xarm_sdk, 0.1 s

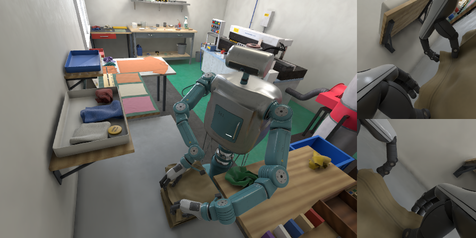R 608 48 69, 27 -5 -96, 95 -17 27, 35, tips 15 22 124, 21 72 125, 4 72 125. L 651 180 68, 22 -30 -93, -56 74 -37, 34, tips 15 -23 124, 21 -72 125, 4 -72 125. Base. Camera 933 413 860, -55 -58 -59, -76 65 7
right.set_servo_cartesian([607.7, 48.2, 69.2, 164.2, 0.1, 79.8])
right.set_gripper_position(313)
right.move_thumb(14.9, 21.5, 124.1)
right.move_index(21.0, 71.9, 125.4)
right.move_middle(4.4, 71.9, 125.0)
left.set_servo_cartesian([650.9, 179.9, 68.5, -158.1, -0.1, -143.2])
left.set_gripper_position(300)
left.move_thumb(15.4, -22.7, 124.1)
left.move_index(20.9, -71.6, 124.9)
left.move_middle(4.1, -71.5, 124.9)
base.move(0.0, 0.0, 0.0)

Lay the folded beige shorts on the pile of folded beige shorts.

right.set_servo_cartesian([612.3, 46.5, 76.2, 164.2, 0.1, 79.8])
right.set_gripper_position(315)
right.move_thumb(15.3, 21.2, 124.3)
right.move_index(21.0, 72.1, 125.5)
right.move_middle(4.4, 72.4, 125.1)
left.set_servo_cartesian([654.6, 177.9, 76.5, -158.1, -0.1, -143.2])
left.set_gripper_position(310)
left.move_thumb(15.5, -21.6, 124.2)
left.move_index(20.9, -72.0, 124.9)
left.move_middle(4.1, -72.3, 125.7)
